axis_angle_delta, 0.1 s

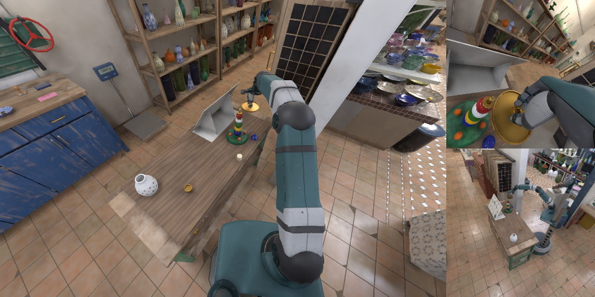R 791 111 309, 0 0 -100, 99 13 0, 16, tips 15 31 125, 21 61 125, 4 63 125. Base. Head 7 52. Camera 16 182 847, 61 7 -79, 12 -99 0

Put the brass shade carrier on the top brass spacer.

position: -0.1 0.6 0.1; rotation: -0.01 0.01 1.00 0.5; gripper: 0.1; thumb: 0.3 2.4 -0.8; index: -0.1 -1.4 -0.5; middle: 0.1 -1.0 -0.4
base: 0.0 0.0 0.0
